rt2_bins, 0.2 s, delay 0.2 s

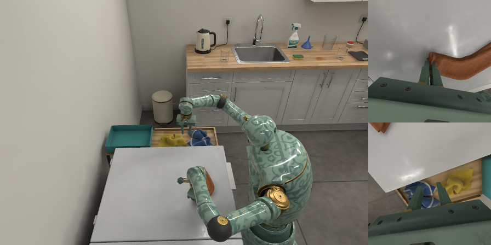R 542 -295 193, 0 0 -100, 100 -5 0, 35. L 456 130 101, -3 -8 -100, -45 -89 9, 5. Base. Camera 446 945 1238, 7 -79 -61, -100 -8 -1

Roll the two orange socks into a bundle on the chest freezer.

0 128 128 128 128 128 128 173 128 123 131 133 127 131 247 128 128 128
